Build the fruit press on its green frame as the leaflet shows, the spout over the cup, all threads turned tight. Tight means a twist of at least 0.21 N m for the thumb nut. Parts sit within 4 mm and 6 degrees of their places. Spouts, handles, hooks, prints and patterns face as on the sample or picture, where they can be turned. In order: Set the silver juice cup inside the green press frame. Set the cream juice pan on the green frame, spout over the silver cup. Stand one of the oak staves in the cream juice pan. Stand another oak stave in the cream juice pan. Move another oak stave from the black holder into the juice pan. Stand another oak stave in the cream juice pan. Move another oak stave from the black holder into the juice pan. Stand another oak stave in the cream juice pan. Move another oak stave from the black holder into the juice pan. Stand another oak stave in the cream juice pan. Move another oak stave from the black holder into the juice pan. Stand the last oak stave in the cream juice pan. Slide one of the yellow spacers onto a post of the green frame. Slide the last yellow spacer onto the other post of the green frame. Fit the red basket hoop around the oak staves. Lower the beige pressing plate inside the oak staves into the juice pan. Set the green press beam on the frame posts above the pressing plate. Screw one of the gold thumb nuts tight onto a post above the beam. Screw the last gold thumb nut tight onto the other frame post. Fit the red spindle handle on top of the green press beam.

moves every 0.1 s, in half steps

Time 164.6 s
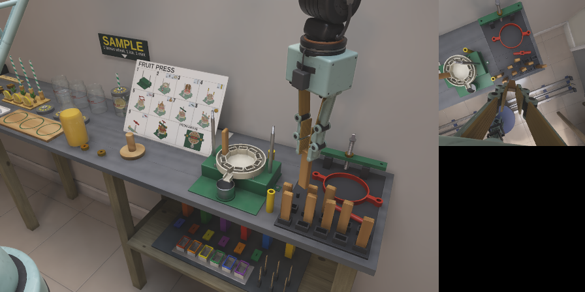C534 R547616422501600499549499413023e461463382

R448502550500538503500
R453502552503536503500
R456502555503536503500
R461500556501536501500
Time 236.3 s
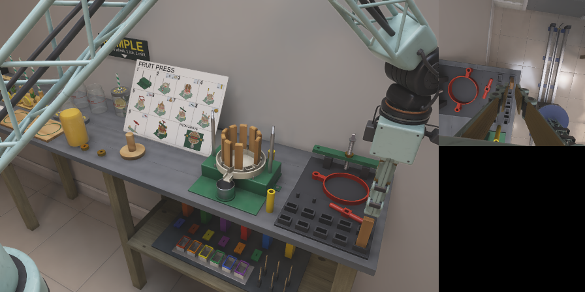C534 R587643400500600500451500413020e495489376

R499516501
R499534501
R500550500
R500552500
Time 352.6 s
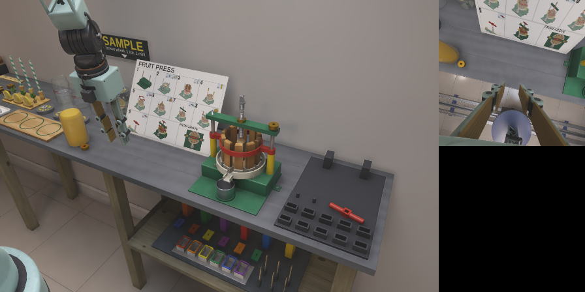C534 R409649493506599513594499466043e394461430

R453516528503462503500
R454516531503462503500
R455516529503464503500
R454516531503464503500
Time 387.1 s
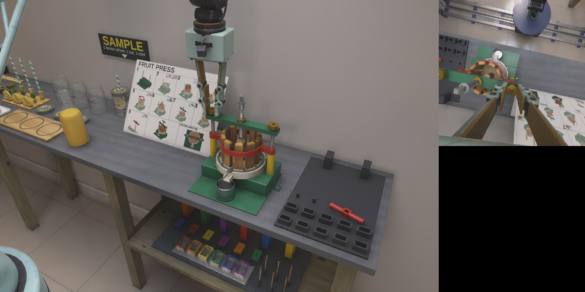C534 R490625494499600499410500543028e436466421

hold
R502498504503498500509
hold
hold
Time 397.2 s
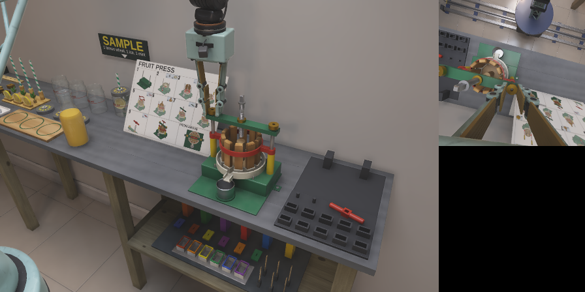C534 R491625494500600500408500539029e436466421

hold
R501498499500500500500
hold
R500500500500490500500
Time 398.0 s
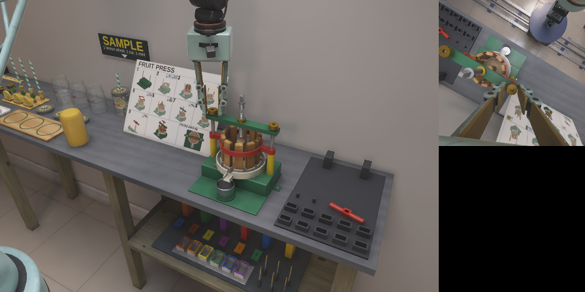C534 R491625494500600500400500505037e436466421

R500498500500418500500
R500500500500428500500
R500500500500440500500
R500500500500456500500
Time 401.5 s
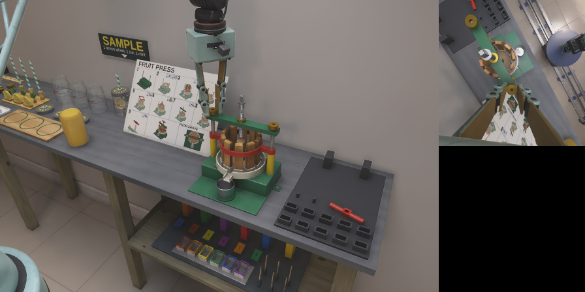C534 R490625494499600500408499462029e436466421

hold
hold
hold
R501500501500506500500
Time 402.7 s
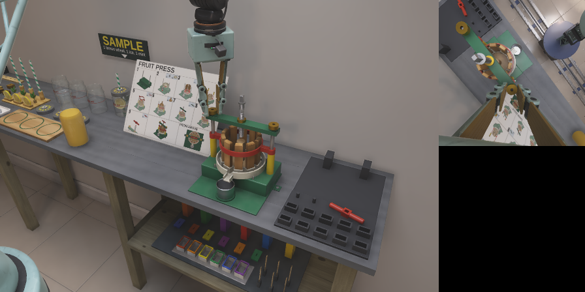C534 R490625494499600500403499475029e436466421

hold
hold
hold
hold
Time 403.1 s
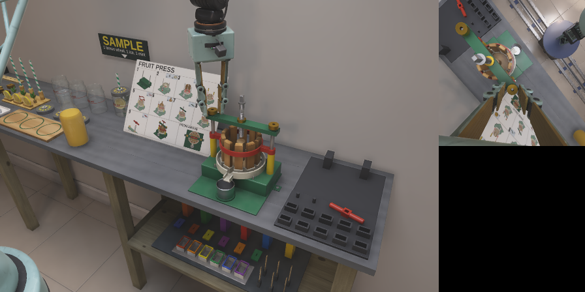C534 R491625494499600500403499476039e436466421

R500478497
R501456493500500500495
R506432478500498500500
R515426462500496500500
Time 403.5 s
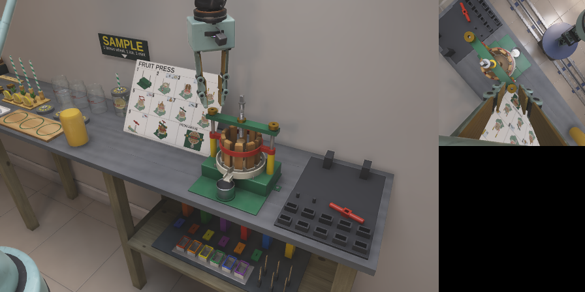C534 R492615491500600500403500475035e433463416

R525442436500494500500
R534472417500490500500
R542506411497488500500
R546524410497488500500
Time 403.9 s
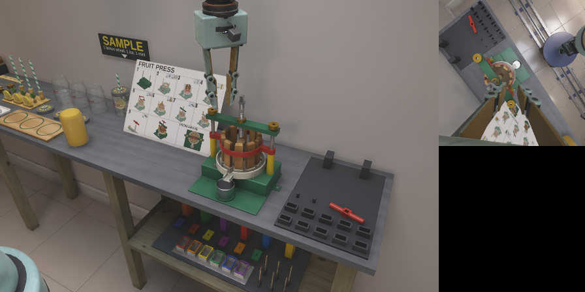C534 R499610473500600501405500468034e433457404

R550536414497488500500
R553538416497488500500
R558540420496488499500
R564542426496488499500
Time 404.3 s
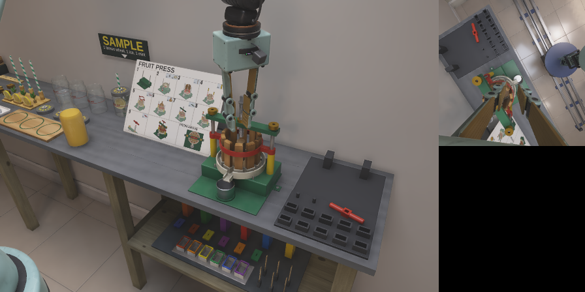C534 R511618456499600501409500460034e441458398

R567542431497488497500
R571542435497488497500
R577542440497488497500
R582544447497488497500
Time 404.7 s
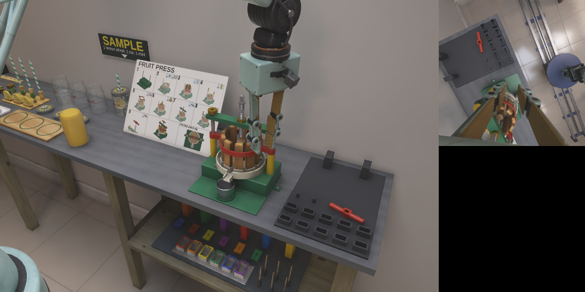C534 R527627442499600501413499451034e453462395

R585544453497486497500
R587542460498486496500
R590542465498488496500
R593540471498488496500
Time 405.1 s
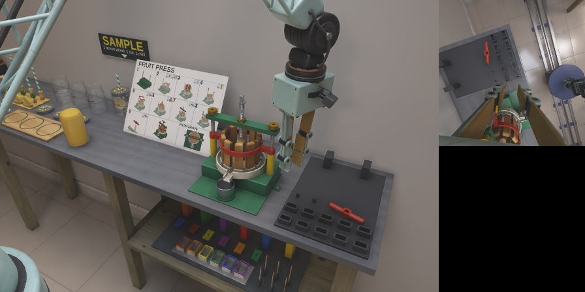C534 R546636433498600500418499443034e468471393

R597542479500488497500
R597542485500488497500
R599540489500488494500
R599540494500488494500
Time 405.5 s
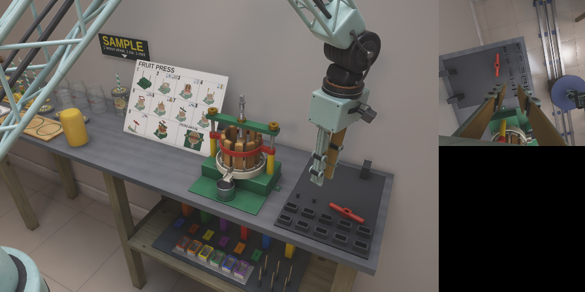C534 R567645430498600500424498435034e484484393

R598544499500490494500
R592552502500490494500
R575564506500492494500
R554574505501494496500
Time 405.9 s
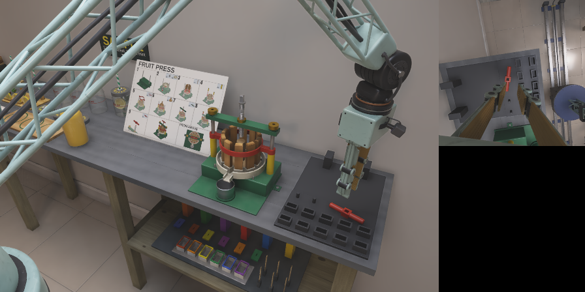C534 R585656430497600500428498430034e498499394

R530566505
R513548504
R503524503
hold
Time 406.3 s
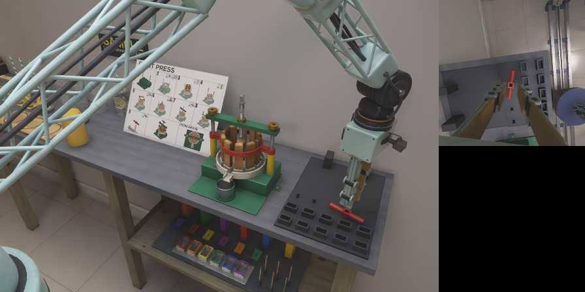C534 R588665430499600500429499430034e503507396

hold
hold
R500516503
R500534503
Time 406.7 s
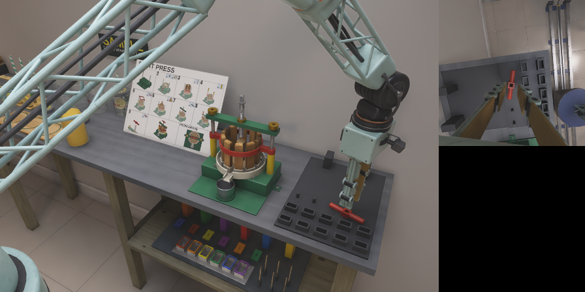C534 R587667431500600500429500430034e503507396

R500548503
R499548501
R499540501
R500526500
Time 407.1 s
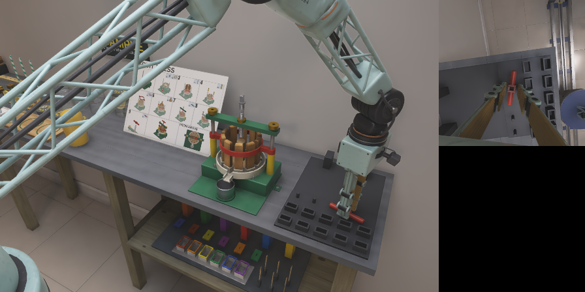C534 R587677431499600500429500430034e507513398

R500510500
hold
hold
R499500499500500500483
hold
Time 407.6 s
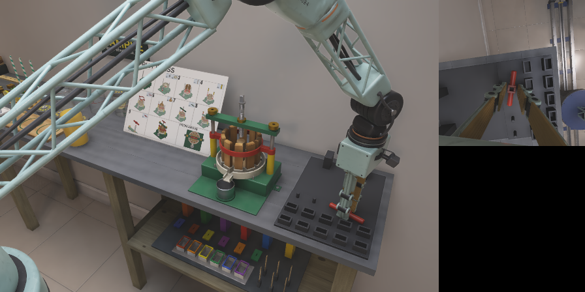C534 R587677431500600500429500430034e507513398

hold
hold
hold
hold
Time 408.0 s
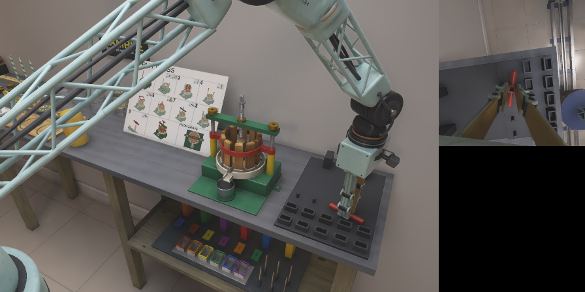C534 R587677431500600500429500430022e507513398

R500500500500500500493
R500500500500500500504
hold
hold
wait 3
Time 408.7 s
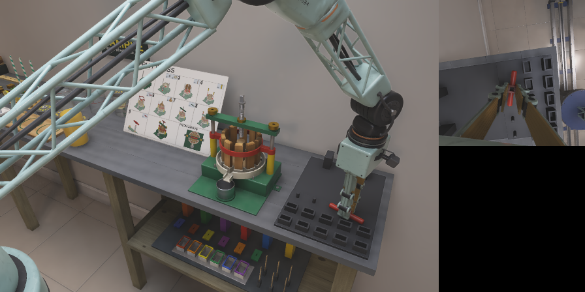C534 R587677431500600500429500430022e507513398

R500478500
R500452500
R497422503
R495406506
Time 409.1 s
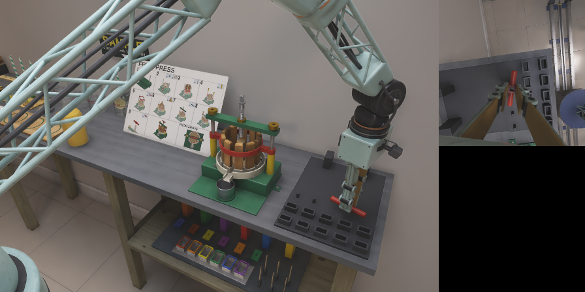C534 R587668431500600501429501430022e503507396

R484398512499498501500
R474398517499496501500
R460406526499496501500
R449412533499494501500
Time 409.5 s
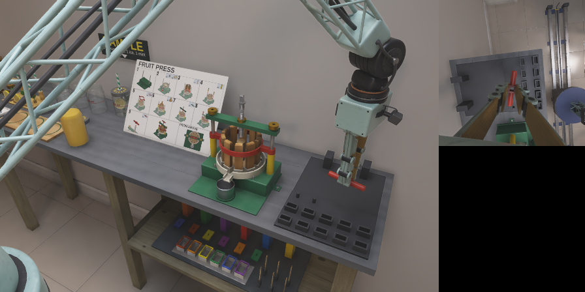C534 R582646435501600501430501428022e493494396

R439424542499494501500
R432432546499494504500
R429438549499492504500
R426440549500492503500
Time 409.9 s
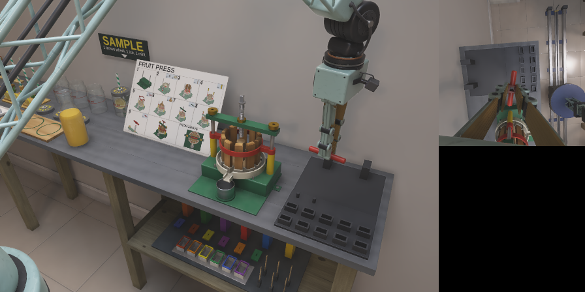C534 R567631445501600500434501425022e479482398

R425440551500492503500
R425440551500492503500
R425442551500492506500
R425442551500492506500
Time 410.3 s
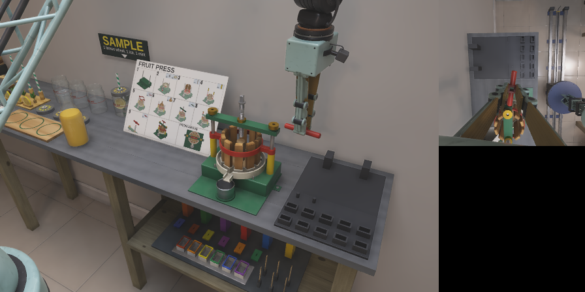C534 R551618455501600500439501421022e465472401

R426440552500492503500
R425440551500492503500
R425442551500492503500
R425440551502492504500
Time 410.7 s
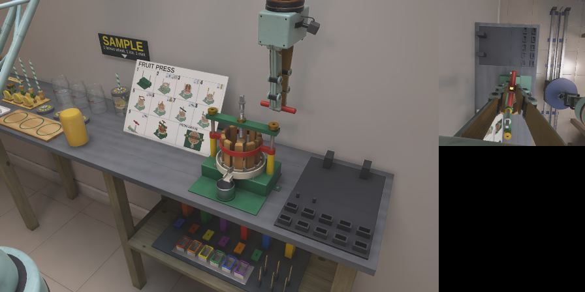C534 R535605467501600500444501417022e452465402

R426442549502492504500
R426444549500492503500
R428464551500492503500
R435488546500492503500
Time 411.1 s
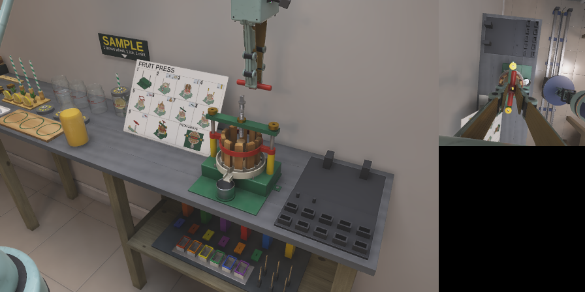C534 R519593477501600500449501414022e440459403

R458516529
R484532512502498504500
R497530503
R500518500
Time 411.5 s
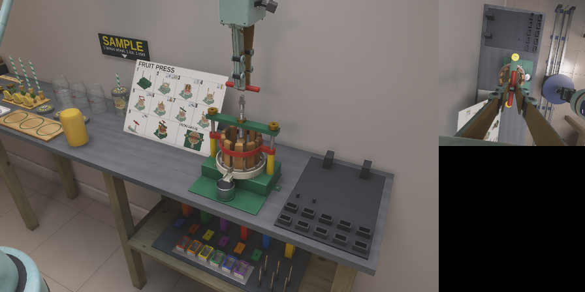C534 R513598481500600500451500413022e439460406

hold
R501502499
hold
hold
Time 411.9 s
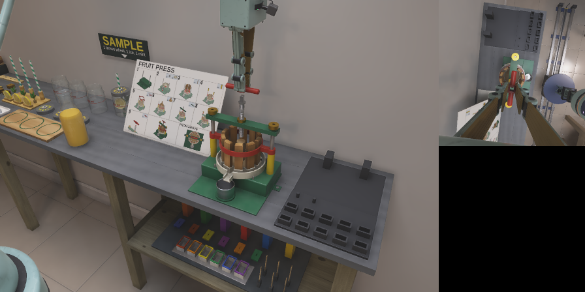C534 R513599481499600501451500413022e439460406

R500508500
R499516501
R500518503
R500516500
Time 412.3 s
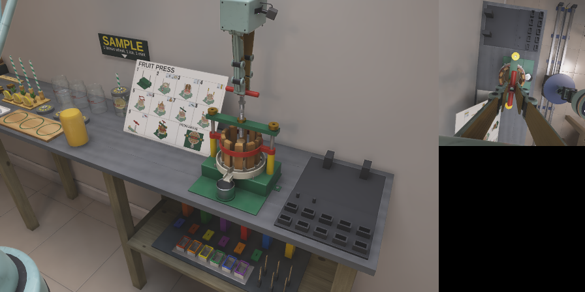C534 R513602481499600500451500413022e440461407

R500520500
R500526500
R500524500
R500518500
